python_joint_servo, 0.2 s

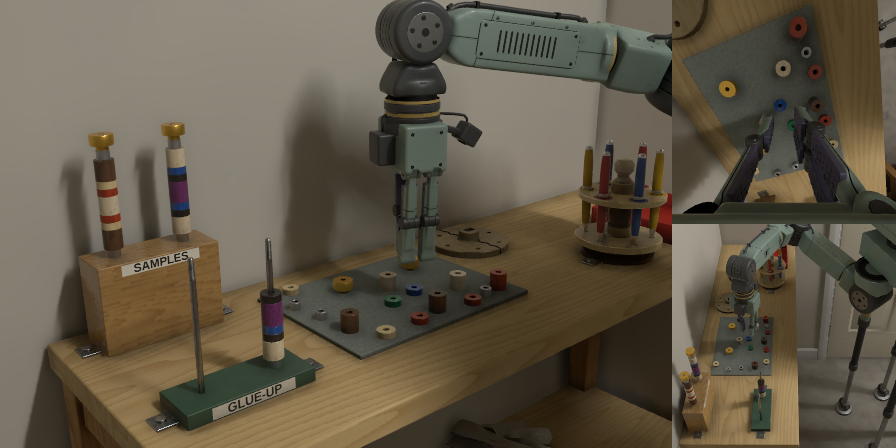R joints 74 104 -74 114 110 -98 -2, 632 -103 75, 0 1 -100, -71 70 0, 25. Torso joints 601. Camera 314 702 374, 44 -85 -30, -89 -45 -2
arm.servo_j([1.297, 1.815, -1.288, 1.998, 1.917, -1.711, -0.027])
arm.gripper.move(0.025)
torso.move(0.601)

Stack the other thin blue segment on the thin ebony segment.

arm.servo_j([1.318, 1.790, -1.313, 2.018, 1.883, -1.698, -0.040])
